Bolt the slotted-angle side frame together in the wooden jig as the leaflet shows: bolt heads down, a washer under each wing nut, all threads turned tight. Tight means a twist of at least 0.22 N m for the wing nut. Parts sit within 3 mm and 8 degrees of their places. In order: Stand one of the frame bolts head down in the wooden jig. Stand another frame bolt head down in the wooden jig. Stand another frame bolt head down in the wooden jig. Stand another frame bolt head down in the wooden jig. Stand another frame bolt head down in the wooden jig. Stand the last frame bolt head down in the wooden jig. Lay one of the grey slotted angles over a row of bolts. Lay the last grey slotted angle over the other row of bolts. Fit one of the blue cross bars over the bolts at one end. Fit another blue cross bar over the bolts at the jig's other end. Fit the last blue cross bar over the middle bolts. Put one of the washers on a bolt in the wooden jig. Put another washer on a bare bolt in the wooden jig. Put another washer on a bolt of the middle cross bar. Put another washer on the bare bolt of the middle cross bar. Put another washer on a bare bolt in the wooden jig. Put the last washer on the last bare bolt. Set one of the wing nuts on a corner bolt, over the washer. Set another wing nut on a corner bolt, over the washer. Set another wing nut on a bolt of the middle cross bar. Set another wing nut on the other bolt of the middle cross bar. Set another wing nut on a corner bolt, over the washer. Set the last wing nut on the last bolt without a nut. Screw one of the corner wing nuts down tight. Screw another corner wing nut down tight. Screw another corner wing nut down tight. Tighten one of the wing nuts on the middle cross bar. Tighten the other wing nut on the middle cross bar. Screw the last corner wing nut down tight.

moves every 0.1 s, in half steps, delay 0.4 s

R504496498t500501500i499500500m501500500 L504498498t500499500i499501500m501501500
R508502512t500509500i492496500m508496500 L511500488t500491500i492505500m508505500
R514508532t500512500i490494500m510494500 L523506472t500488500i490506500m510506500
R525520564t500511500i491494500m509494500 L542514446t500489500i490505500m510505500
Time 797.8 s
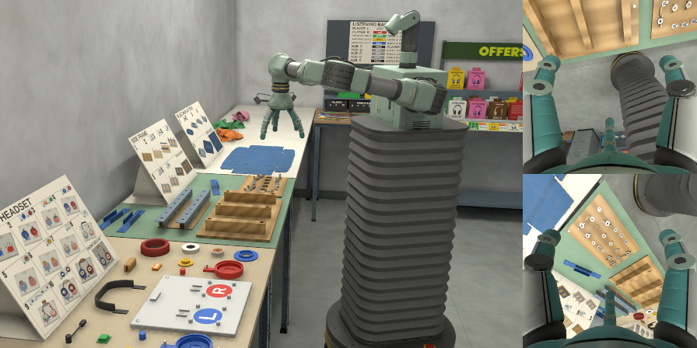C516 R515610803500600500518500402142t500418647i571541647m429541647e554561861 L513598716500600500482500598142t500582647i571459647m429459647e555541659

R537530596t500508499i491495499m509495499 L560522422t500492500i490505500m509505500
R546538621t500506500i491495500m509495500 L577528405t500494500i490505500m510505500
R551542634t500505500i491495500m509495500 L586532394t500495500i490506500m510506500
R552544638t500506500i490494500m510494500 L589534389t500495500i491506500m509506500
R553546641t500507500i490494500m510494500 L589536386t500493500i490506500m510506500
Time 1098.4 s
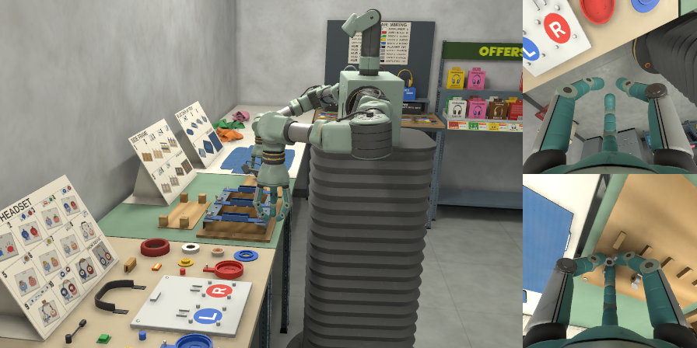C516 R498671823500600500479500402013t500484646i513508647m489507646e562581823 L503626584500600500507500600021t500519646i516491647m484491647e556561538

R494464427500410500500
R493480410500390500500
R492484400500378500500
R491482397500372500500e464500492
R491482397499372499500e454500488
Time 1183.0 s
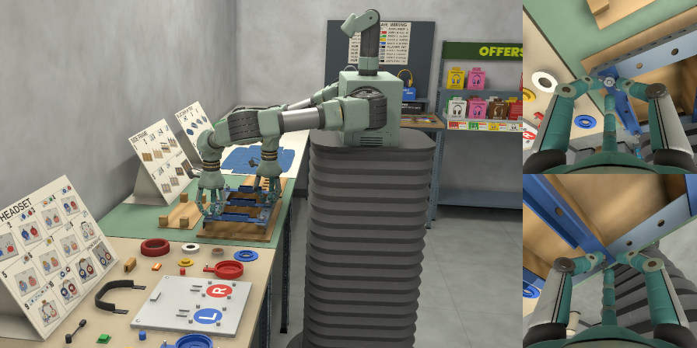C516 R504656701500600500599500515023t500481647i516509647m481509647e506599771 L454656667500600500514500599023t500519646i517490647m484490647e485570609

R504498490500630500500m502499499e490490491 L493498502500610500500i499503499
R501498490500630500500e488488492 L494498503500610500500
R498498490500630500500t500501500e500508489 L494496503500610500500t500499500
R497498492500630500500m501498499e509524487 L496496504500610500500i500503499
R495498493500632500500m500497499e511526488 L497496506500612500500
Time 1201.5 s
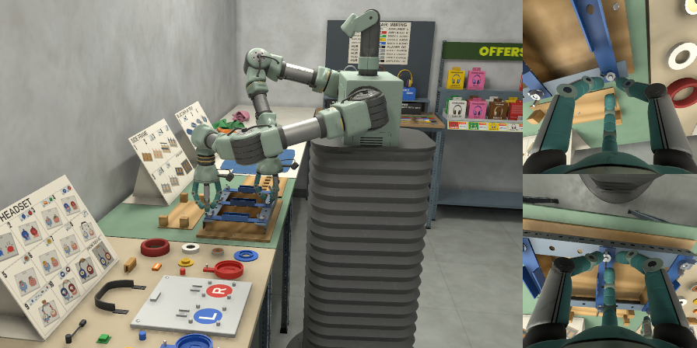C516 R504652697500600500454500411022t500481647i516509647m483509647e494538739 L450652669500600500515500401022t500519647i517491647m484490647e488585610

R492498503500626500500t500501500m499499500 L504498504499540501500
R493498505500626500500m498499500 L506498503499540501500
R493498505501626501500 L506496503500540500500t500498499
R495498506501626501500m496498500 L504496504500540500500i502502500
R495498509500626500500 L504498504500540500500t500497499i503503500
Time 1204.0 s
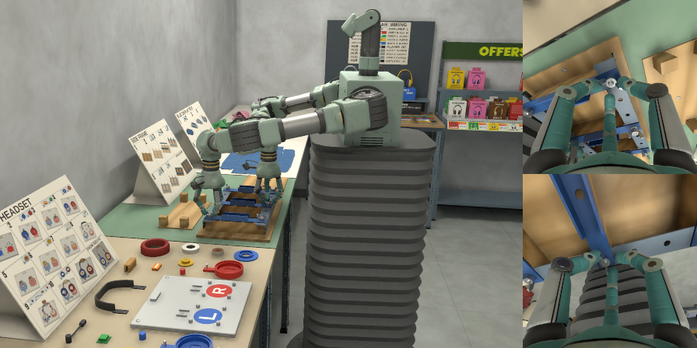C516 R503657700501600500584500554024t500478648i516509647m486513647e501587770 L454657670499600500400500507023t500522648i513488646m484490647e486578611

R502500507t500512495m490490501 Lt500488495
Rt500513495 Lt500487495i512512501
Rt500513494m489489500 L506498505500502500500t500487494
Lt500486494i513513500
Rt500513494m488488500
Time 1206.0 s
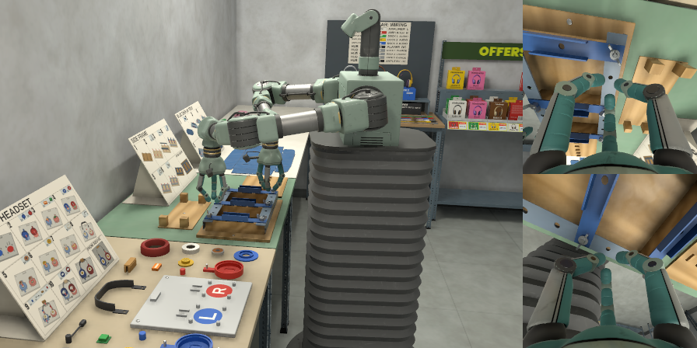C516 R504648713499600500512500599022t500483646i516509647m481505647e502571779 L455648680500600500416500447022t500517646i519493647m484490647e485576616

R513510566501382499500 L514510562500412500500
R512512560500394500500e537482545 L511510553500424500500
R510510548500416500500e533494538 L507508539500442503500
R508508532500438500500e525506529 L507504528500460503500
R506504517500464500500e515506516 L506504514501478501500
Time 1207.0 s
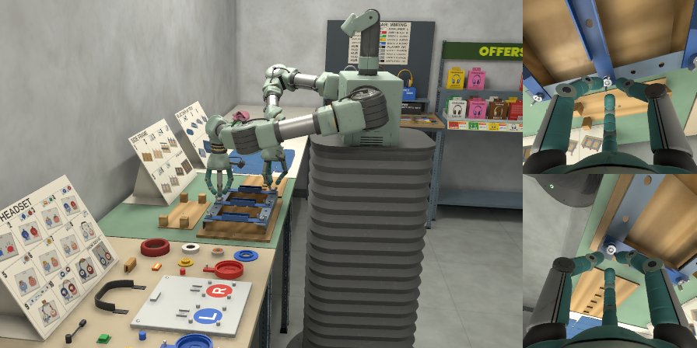C516 R508651738500600499402500519022t500481646i516509647m483509647e516557798 L459651704500600500510500401022t500519647i517490647m484490647e487585639

hold
R501496499
L503496497
L503496494
hold
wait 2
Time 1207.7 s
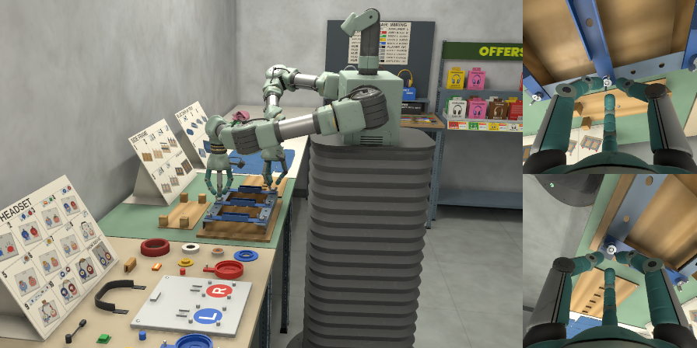C516 R508651738500600499402500519022t500481646i516509647m483509647e516558799 L459651704500600500511500401022t500519647i517490647m484490647e487585640

L503498497500488500500
L506500497500480500500
L503516497500488500500
L503530497500514500500
L497528497500558500500
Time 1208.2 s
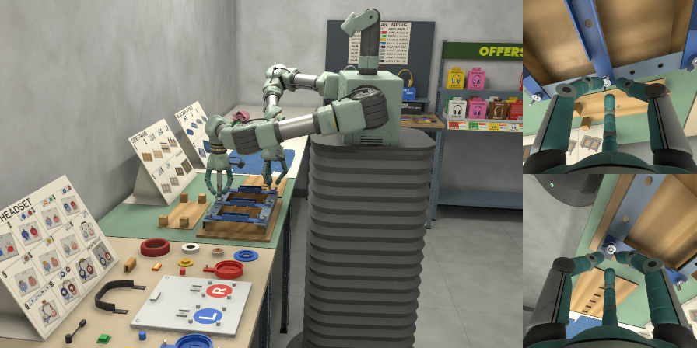C516 R508651738500600499402500519022t500481646i516509647m483509647e516558799 L459651704500600500511500401022t500519647i517490647m484490647e487585639

L494514497500600500500
L492500500501626501500
L493496505501634501500e495482517
L495496506500636500500
L496498507500636500500i499501500
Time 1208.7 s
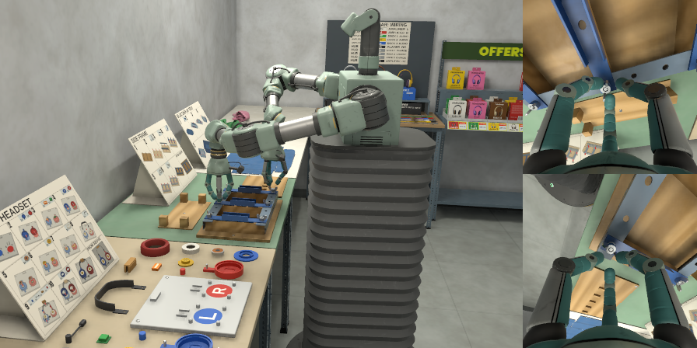C516 R508651738500600499402500519022t500481646i516509647m483509647e516558799 L458656703500600500498500400022t500519647i517490647m483491647e488588640

L497498506500636500500m500497500
L499498507500638500500
L500498508500638500500i498502499
L503496508500636500500m501497500
L506496508500636500500i497503499
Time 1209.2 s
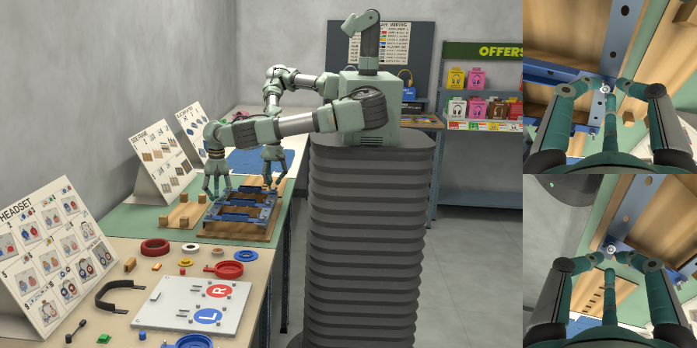C516 R508651738500600499402500519022t500481646i516509647m483509647e516558799 L456656705500600500413500451023t500519647i518489647m483492647e487583642

L507496507500636500500
L509498505500638500500
L510498504501638499500
L511496502501636499500i498503499
L514496499500636500500
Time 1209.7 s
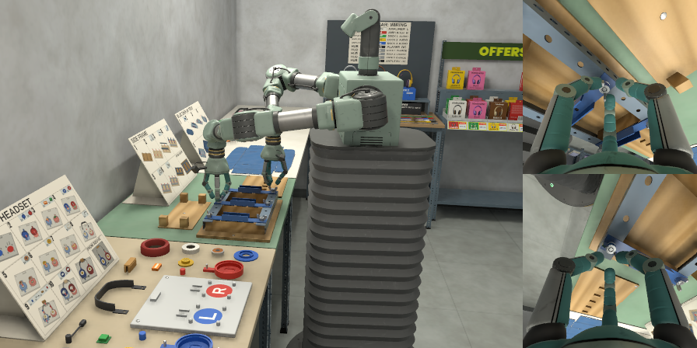C516 R508651738500600499402500519022t500481646i516509647m483509647e516558799 L456656707500600499414500552023t500519647i517489647m483490646e486578646

L514498497501636501500m502500500
L513498495500636500500i498503498
L512498492501636499500
L512496492500636500500m502500500e498498496
L509496490500638500500i499503499e498498493
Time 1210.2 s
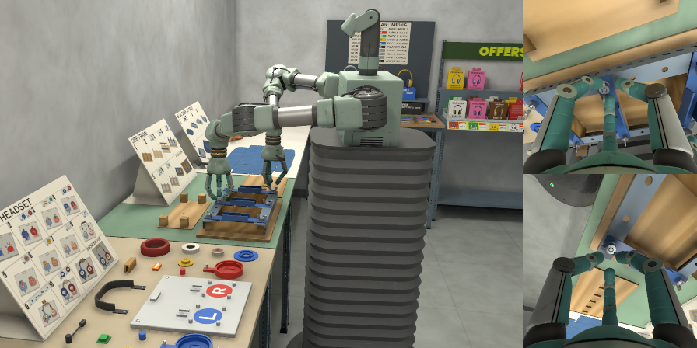C516 R508651738500600499402500519022t500481647i516509647m483509647e516558799 L458656708500600499503501600023t500519647i516490647m483489647e486574647

L508496488500638500500e498492496
L505496488500636500500
L502496489500636500500
L501498487500636500500
L500498489500630500500m503499499
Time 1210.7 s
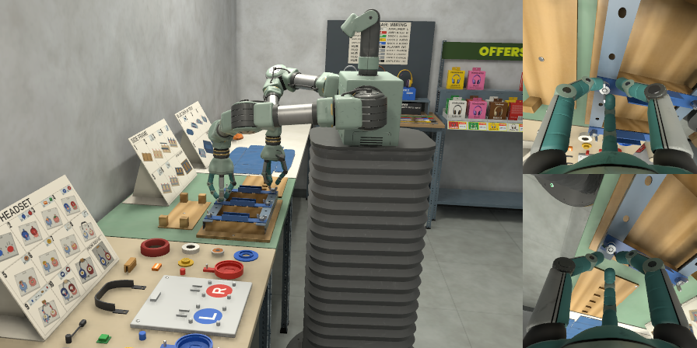C516 R508651738500600499402500519022t500481646i516509647m483509647e516558799 L460656707500600500589500546022t500519647i516490646m483490647e485571646

L500498492500590500500i499502500
L501496496500546500500
hold
L503496497i500501500
hold
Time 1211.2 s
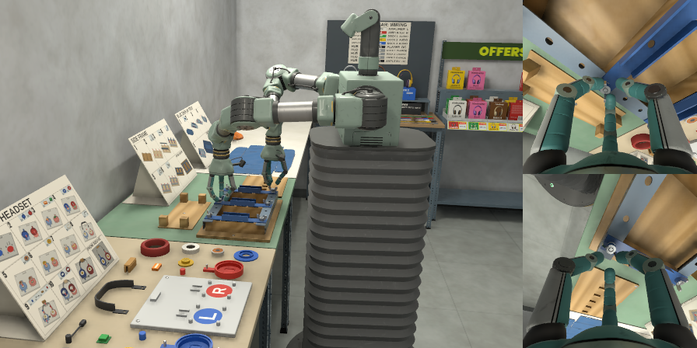C516 R508651738500600499402500519022t500481647i516509647m483509647e516558799 L460656705499600500586501448021t500519647i516492646m483491647e485568645

L503496497500492500500i500500499m503498499
R501498499501492501500 L504486501500452500500
R500498497501482501500e497502497 L506476505500408500500
R500498497500474500500e500506500 L506470508500378500500i500499500
R501498496500472500500 L503474508500368500500m500500499
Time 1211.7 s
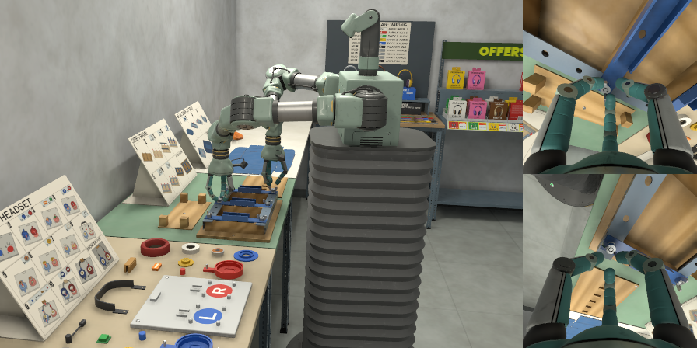C516 R508651738500600499402500519022t500481646i516509647m483509647e516558799 L460656704500600500579500439021t500519647i516492647m483491647e485567645

R501496496500472500500 L502482507500366500500i501499501m498501500
R501498493500474500500 L499492504500366500500m498501501
R500498492500474500500 L497496503501366501500
R500498492500474500500 L494498500501364501500e501524501
R501496493501472501500e493498490 L497498500500364500500
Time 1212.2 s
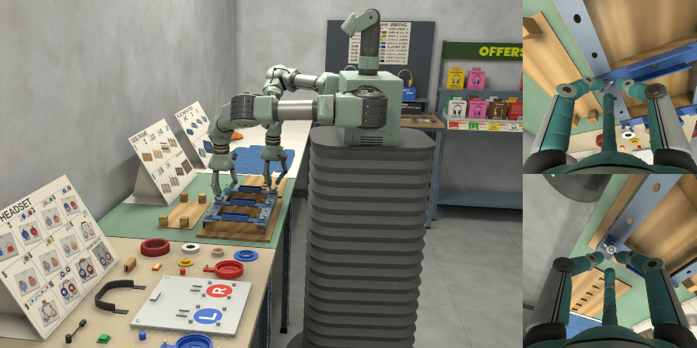C516 R508651738500600499400500503022t500481646i516509647m483509647e516558799 L461652706500600500599500510020t500519647i516491646m486489646e485566645

R502496491501472501500e496506496 L497498497500364500500
R504496493500474500500e501516501 L500496497500366500500
R504498493500474500500 L500496497500366500500
R504498493500474500500 L500496497500364500500
R502498491500472500500 L500498497499364501500
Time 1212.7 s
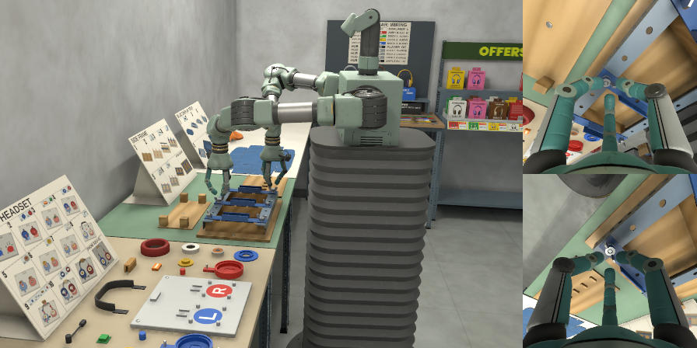C516 R507651737500600500402500482022t500481646i516509647m483509647e515557797 L459651707500600500541500591022t500519647i517491647m484490647e485569645

R502498491500472500500 L501498496499364501500
R504498493500474500500 L501498499500366500500
R505498494500474500500 L501496499501366501500e501526501
R507496493500474500500 L503498500501366501500
R507496493500472500500 L501498501500364500500
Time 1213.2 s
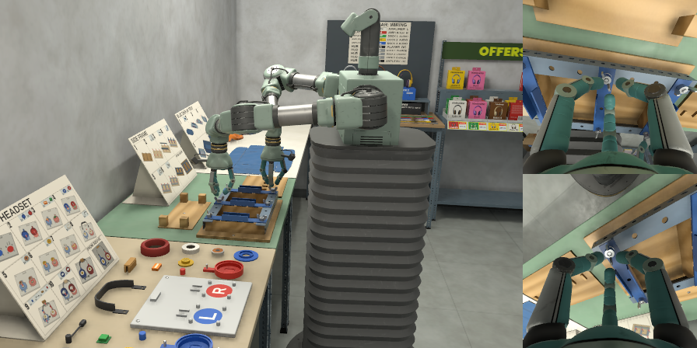C516 R508651736500600499407500462022t500481646i516509647m483509647e514558796 L459651707500600500441501581022t500519647i517491647m484490647e485572645

R507496493500474500500 L499496501500364500500
R507498495500474500500 L497496500500364500500
R507498495501474501500 L497498500500366500500
R507498495501472501500 L496498499500366500500
R508498494500472500500 L496498499500366500500
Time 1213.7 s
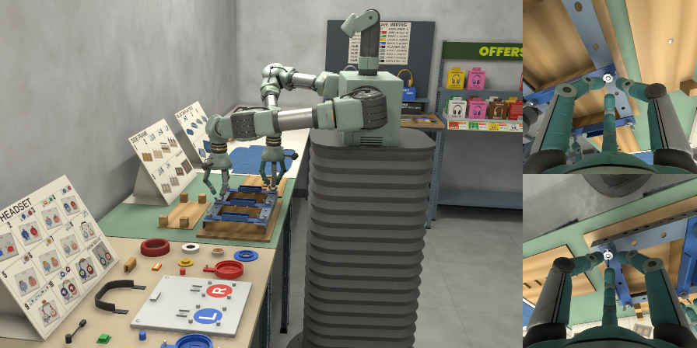C516 R508651735500600499417500444022t500481646i516509647m483509647e512556795 L458651707500600500401500490022t500519647i517491647m484490647e486577644

R507498495500474500500 L495498493500364500500e507530504
R506500497500476500500 L497500492500374500500e507532504
R503514497500492500500 L498516493500420500500
R500530497500516500500 L501530496500480500500
R497528497500560500500 L504528501500542500500
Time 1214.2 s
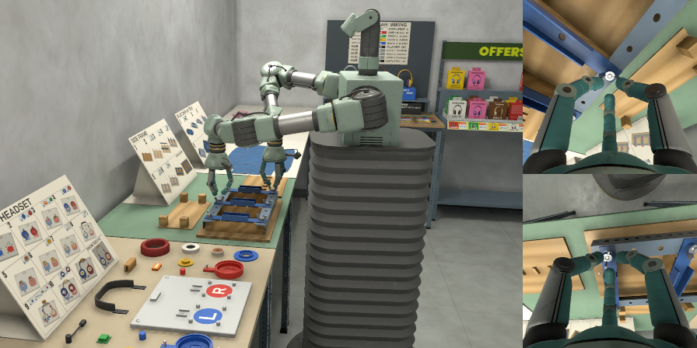C516 R510651734500600500431500428022t500481646i516509647m483509647e511554793 L457651708500600500459500409022t500519647i517491647m484490647e487581644

R494514497500600500500 L507514504500584500500
R492502500500624500500 L509500505501606501500
R494500503500634500500 L510496504501614501500
R493500505500636500500 L510498501500616500500
R495500506500636500500m497498501 L510498501500616500500
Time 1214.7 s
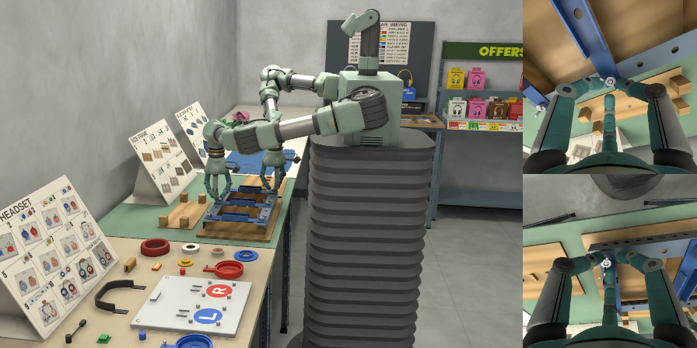C516 R509656733500600499422500438022t500481647i516509647m484510647e510558792 L457656707501600500486500401022t500519647i517491647m484490647e488587645

R495498509500636500500e523538519 L511498500500616500500
R498498509500636500500m496497501e520530516 L511498497500614500500
R500498508500636500500e523532519 L511498494500614500500t500498499
R503498508500636500500 L511496494500614500500
R505498510500636500500 L510496493500616500500i500501500
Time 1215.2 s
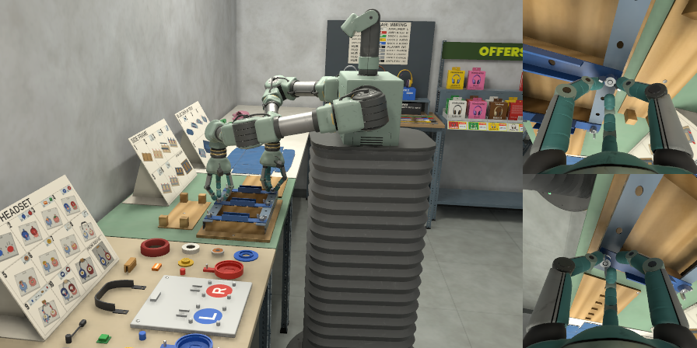C516 R507656734500600499406500535022t500481647i516509647m486511646e516569798 L458656708500600500415500447023t500520647i517490647m484490647e487583645

R506498508501636499500m496499501 L508496491500616500500
R509498508501634499500 L507496490501616499500
R510498507501634501500t500502499 L507498490501616499500
R510498504501636501500m498500500 L505498488500614500500i500502500
R511498502501636501500t500503499 L502496489501614501500
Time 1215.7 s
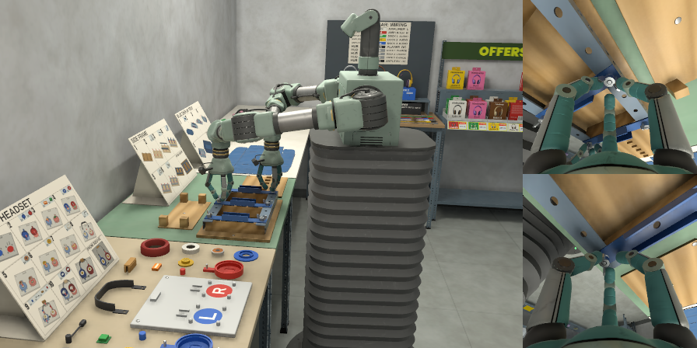C516 R507656737500600499485501599022t500480647i516509647m484509647e521577802 L460656707500600499406500533023t500519647i517490647m484490647e486578645

R511498500500636500500m499501500 L500498489500616500500i500503499
R513498498500636500500t500503499 L500498489500616500500
R511498497500636500500t500503499m501501500 L498498490500616500500t500498499
R513498495501636499500m502500500 L497496492500616500500i501503500
R510498493501636499500t500503499 L495496493500616500500
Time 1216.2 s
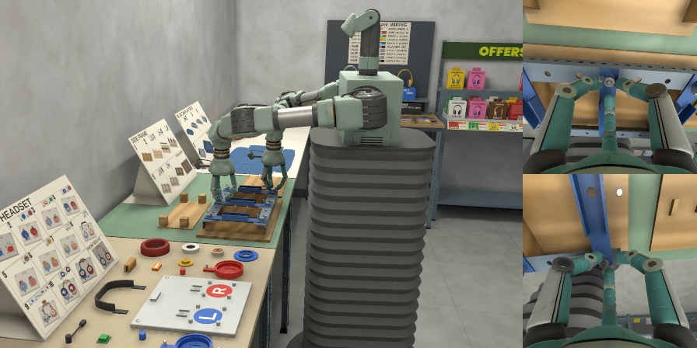C516 R509656738500600500578500562024t500480647i516509647m482509647e527586805 L461656705500600500466500594022t500519647i516489647m484490647e485574643

R509498490501636499500 L494496495500614500500i501503500
R508498488501636501500 L493496496500614500500t500499500
R507498487501636501500 L493498496500616500500i501503500
R504498487501634501500m501499499 L493498499500616500500
R501498487500634500500e508538480 L494496500500616500500i502503500
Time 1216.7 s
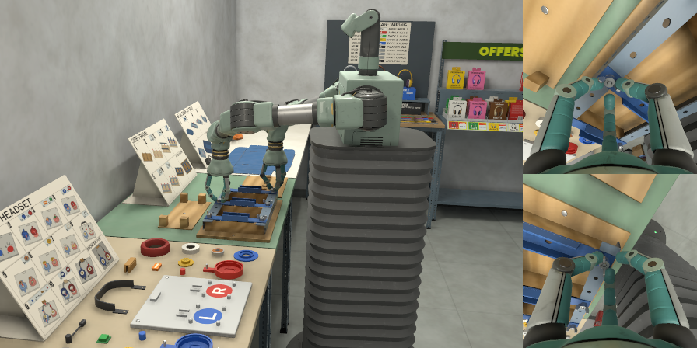C516 R511656737501600500593499463023t500481647i516509647m483510647e532596804 L460656704500600500553500585022t500519646i516490647m484490647e485571643

R498498490500636500500e501522484 L494496500500616500500
R495498490500636500500t500501500e494510489 L494496503500616500500
R494498492500636500500m500497500e493504490 L496498504500616500500
R494498492500628500500e491502492 L497498506500608500500t500499500i502502500
R496498496500590500500m499496500e494500495 L500496503500576500500
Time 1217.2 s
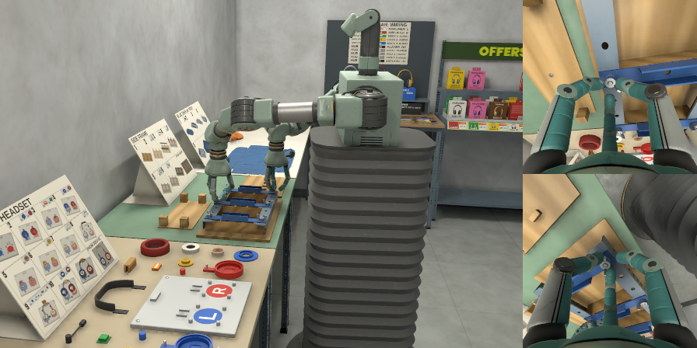C516 R511656735500600500514500401022t500482646i516509647m484511647e535606800 L457656704500600500599500512021t500519646i516491646m484490647e485568645

Rt500499500 Lt500499500i502501500
R501496499500514500500m498496500
hold
Rm497496500 Li502501500
Li502500500
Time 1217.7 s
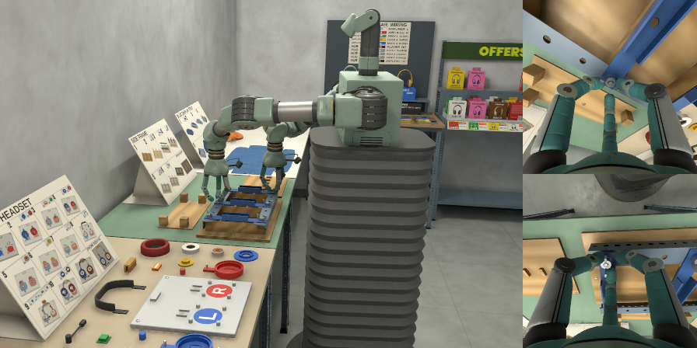C516 R510656734500600500431500427021t500482646i516509647m485511647e534607799 L456656705500600500580500440021t500519647i516492646m484490647e485568647

R504494498500482500500 L503494497500486500500
R507484501500436500500m497496499 L505482494500448500500t500500499
R510474504500394500500 L507474493500412500500i501500501
R509470505501368501500 L508470491500390500500i499500501e497496486
R509476505500362500500 L510476493500384500500i498499500
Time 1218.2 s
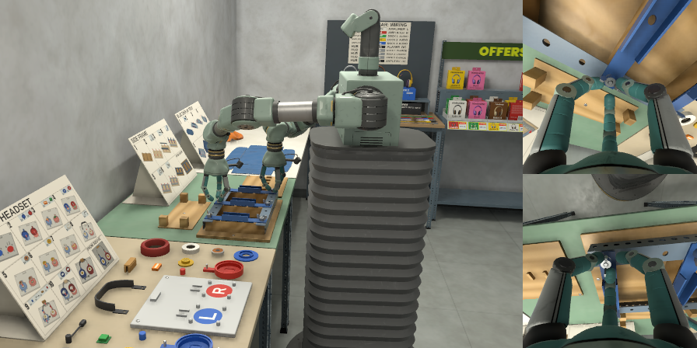C516 R510656734500600500429500429022t500481646i516509647m484510647e534607799 L456656705500600500579500439022t500519647i517491646m484490647e485568647

R507486507500362500500m501502501 L510486493500384500500t500500501
R505492510500362500500m502503501 L510494495500384500500
R502496510500360500500 L510498498501382501500
R500496508500360500500 L510498501501382501500
R498498509500362500500 L507498501500382500500
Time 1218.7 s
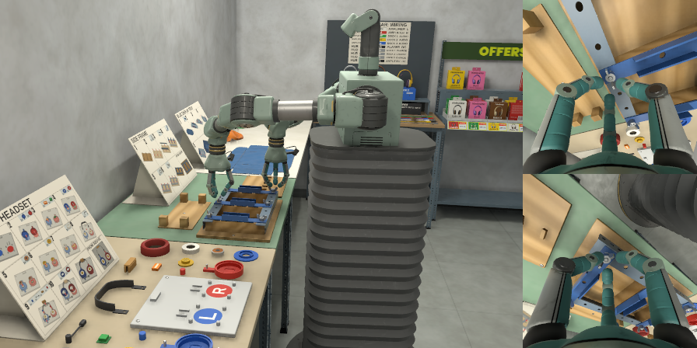C516 R511652735500600500507500400022t500481646i516509647m482506646e530598801 L457652704500600500600500505022t500519646i517491647m484490647e485566645

R496498507500362500500 L507496501500384500500
R495496506500360500500 L504496501500384500500
R493496505500360500500 L504498501500384500500
R492496500500360500500e480454495 L503498500500382500500
R491498498500362500500 L503498500500382500500
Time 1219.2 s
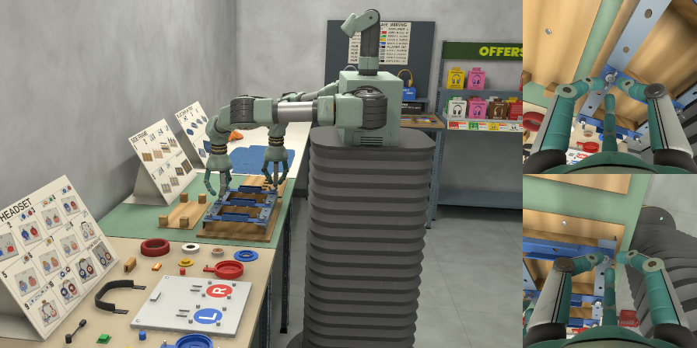C516 R511652737500600500591500459022t500481646i516509647m483509647e528587805 L459652704500600500557500582022t500519647i516490647m484490647e484567643

R490498496500360500500 L504498498500384500500
R491498495500360500500 L504496498500384500500
R493496493500360500500e475454485 L504496498499384501500e503524500
R495496490500362500500e472450483 L504496498499382501500
R495496490500362500500 L504498498500382500500
